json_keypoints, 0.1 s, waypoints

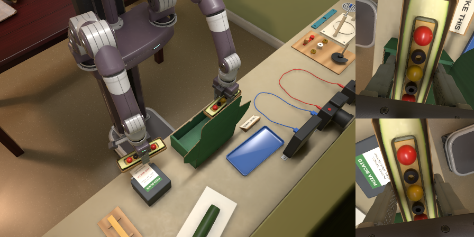R 459 -274 992, 0 0 -100, -99 17 0, 56. L 504 135 1008, 2 1 -100, 100 6 2, 56. Base. Camera 935 -500 1985, -42 37 -83, 67 74 -1
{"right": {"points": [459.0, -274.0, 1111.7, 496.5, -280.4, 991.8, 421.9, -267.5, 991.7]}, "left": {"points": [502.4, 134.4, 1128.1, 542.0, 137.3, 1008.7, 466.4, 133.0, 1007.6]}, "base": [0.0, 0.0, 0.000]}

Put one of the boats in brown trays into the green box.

{"right": {"points": [463.8, -270.7, 1112.4, 499.5, -270.8, 992.4, 428.1, -270.2, 992.4]}, "left": {"points": [505.0, 109.1, 1114.8, 541.3, 110.3, 995.1, 470.3, 108.1, 994.6]}, "base": [0.4, -0.1, 0.000]}
